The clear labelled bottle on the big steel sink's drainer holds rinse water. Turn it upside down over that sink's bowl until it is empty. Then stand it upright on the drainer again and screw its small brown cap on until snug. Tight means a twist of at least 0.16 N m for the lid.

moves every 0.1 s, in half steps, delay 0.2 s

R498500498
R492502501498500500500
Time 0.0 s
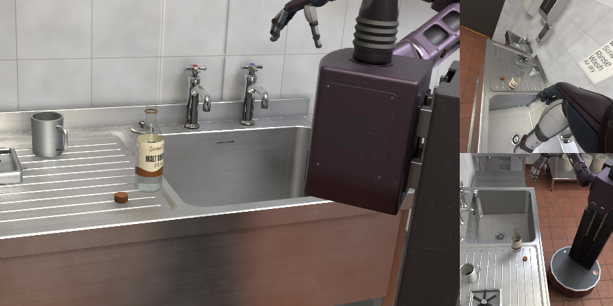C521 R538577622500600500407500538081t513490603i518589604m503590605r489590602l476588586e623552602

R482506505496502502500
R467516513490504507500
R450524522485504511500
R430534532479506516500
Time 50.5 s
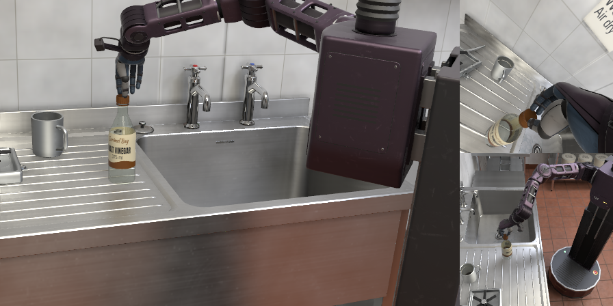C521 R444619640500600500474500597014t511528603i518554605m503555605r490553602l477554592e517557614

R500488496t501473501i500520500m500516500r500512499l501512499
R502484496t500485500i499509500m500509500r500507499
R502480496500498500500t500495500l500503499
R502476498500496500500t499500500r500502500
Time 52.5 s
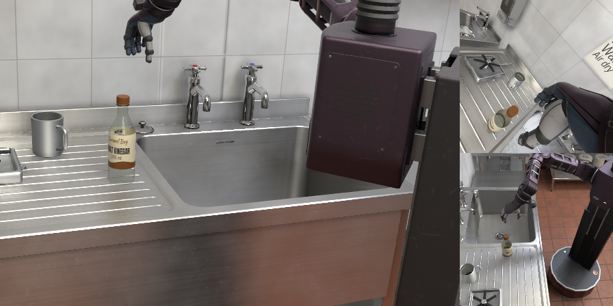C521 R453594634500600500436500577060t513503604i517575606m503576605r489576602l477577591e536544623

hold
hold
hold
hold
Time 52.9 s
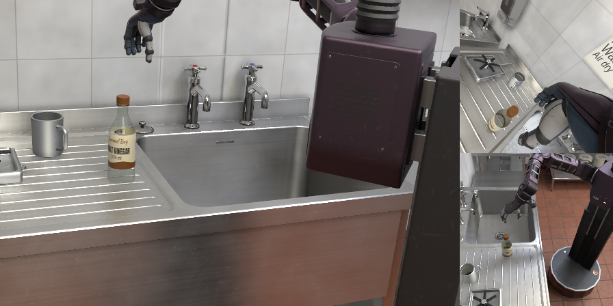C521 R453594634500600500436500577060t513503604i517575606m503576605r489576602l477577591e536544623

hold
hold
hold
hold
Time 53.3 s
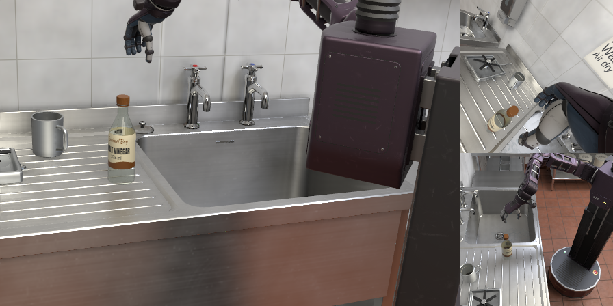C521 R453594634500600500436500577060t513503604i517575606m503576605r489576602l477577591e536544623

hold
hold
hold
hold
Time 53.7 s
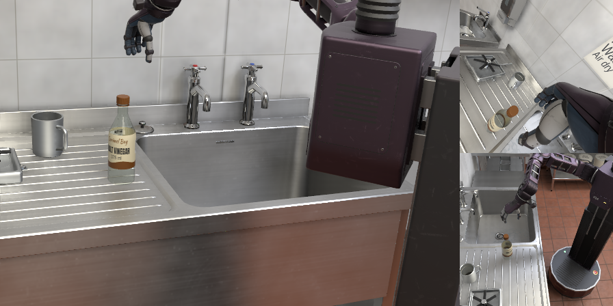C521 R453594634500600500436500577060t513503604i517575606m503576605r489576602l477577591e536544623

done
